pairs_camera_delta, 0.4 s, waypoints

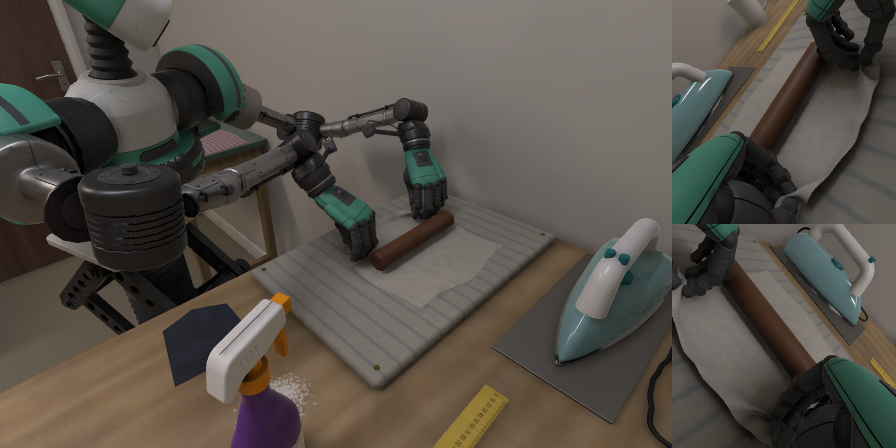R 39 46 757, 5 85 52, 90 18 -39, 0, tips 17 43 121, 21 57 124, 4 58 124, -13 57 122, -27 60 110. L 179 -28 864, 5 85 53, -19 -51 84, 1, tips 16 -42 121, 21 -57 124, 4 -61 124, -12 -59 122, -28 -61 109. Base. Camera 467, -5 -85 -52

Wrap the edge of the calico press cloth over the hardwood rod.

R: position x=+2 y=+2 z=-1 rotation rx=+0.0 ry=-0.1 rz=+0.2 thumb thumb_x=+0 thumb_y=+4 thumb_z=-1 index index_x=+0 index_y=-3 index_z=-1 middle middle_x=+0 middle_y=-1 middle_z=+0 ring ring_x=+0 ring_y=-2 ring_z=+0 little little_x=+0 little_y=-2 little_z=+0 | L: position x=+1 y=+2 z=-3 grip=-1 thumb thumb_x=+1 thumb_y=-4 thumb_z=-1 index index_x=+0 index_y=+3 index_z=-1 middle middle_x=+0 middle_y=+3 middle_z=+0 ring ring_x=+0 ring_y=+3 ring_z=+0 little little_x=+0 little_y=+3 little_z=+0 | base forward=+0 left=+0 turn_left=+0.0
